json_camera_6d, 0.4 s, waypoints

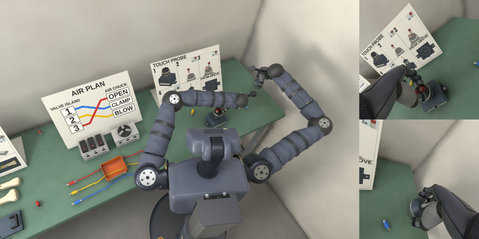R 444 -210 1341, -5 54 84, 19 -82 54, 49, tips 15 16 124, 21 80 125, 4 79 125, -13 74 122, -28 76 109. L 229 -64 1299, -6 54 84, 48 75 -46, 23, tips 15 -28 124, 23 -66 126, 7 -66 126, -10 -40 66, -21 -39 60. Base. Camera 1170, 5 -54 -84
{"right": {"position": [0.444, -0.210, 1.341], "rotation": [-0.981, -0.187, 0.059, 0.189, -0.820, 0.540], "gripper": 0.049, "thumb": [0.015, 0.016, 0.124], "index": [0.021, 0.080, 0.125], "middle": [0.004, 0.079, 0.125], "ring": [-0.013, 0.074, 0.122], "little": [-0.028, 0.076, 0.109]}, "left": {"position": [0.229, -0.064, 1.299], "rotation": [0.878, -0.373, 0.302, 0.476, 0.751, -0.457], "gripper": 0.023, "thumb": [0.015, -0.028, 0.124], "index": [0.023, -0.066, 0.126], "middle": [0.007, -0.066, 0.126], "ring": [-0.010, -0.040, 0.066], "little": [-0.021, -0.039, 0.060]}, "base": [0.000, 0.000, 0.000]}

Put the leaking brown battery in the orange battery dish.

{"right": {"position": [0.445, -0.210, 1.340], "rotation": [-0.980, -0.188, 0.059, 0.189, -0.820, 0.540], "gripper": 0.034, "thumb": [0.017, 0.038, 0.119], "index": [0.021, 0.066, 0.123], "middle": [0.004, 0.072, 0.124], "ring": [-0.013, 0.074, 0.122], "little": [-0.028, 0.075, 0.109]}, "left": {"position": [0.229, -0.063, 1.301], "rotation": [0.878, -0.373, 0.300, 0.476, 0.752, -0.456], "gripper": 0.021, "thumb": [0.015, -0.030, 0.124], "index": [0.023, -0.063, 0.126], "middle": [0.007, -0.063, 0.126], "ring": [-0.010, -0.040, 0.066], "little": [-0.021, -0.039, 0.058]}, "base": [0.000, 0.000, -0.001]}
